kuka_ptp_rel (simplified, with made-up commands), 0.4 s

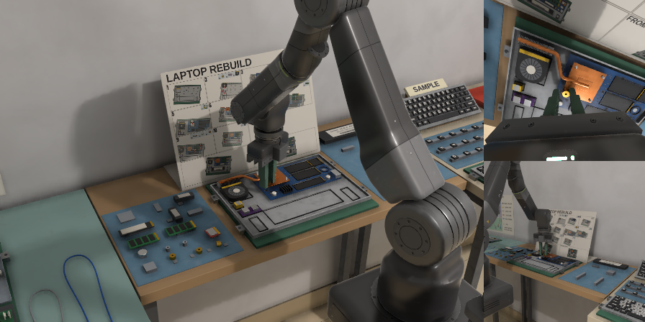R joints -15 43 93 0 44 -11, 534 60 41, 0 1 -100, 43 -90 0, 20. Torso joints 433. Base. Camera -507 653 835, 76 -38 -52, -45 -89 -1

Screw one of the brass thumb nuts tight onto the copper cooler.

PTP_REL {A1 0.06, A2 -0.04, A3 0.14, A4 -0.33, A5 -0.13, A6 -50.89}
